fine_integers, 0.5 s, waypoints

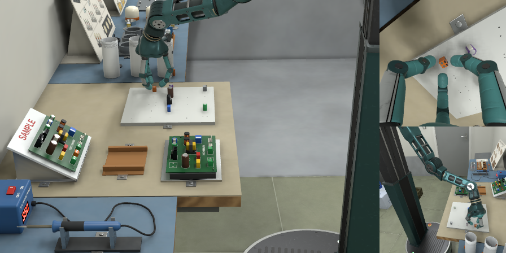R 534 -124 28, 0 0 -100, -62 79 0, 29, tips 0 -22 152, 20 12 152, -20 12 152. Base. Camera 115 1656 749, 15 -89 -43, -99 -16 -2
53449,-12419,2828,10231,-29669,11,2937,0,-2230,15234,2047,1182,15197,-1993,1151,15192,0,0,0

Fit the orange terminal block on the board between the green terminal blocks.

53530,-12384,1885,10240,-29681,35,2478,0,-2136,15213,1830,1041,15213,-1810,1029,15205,2,-1,3
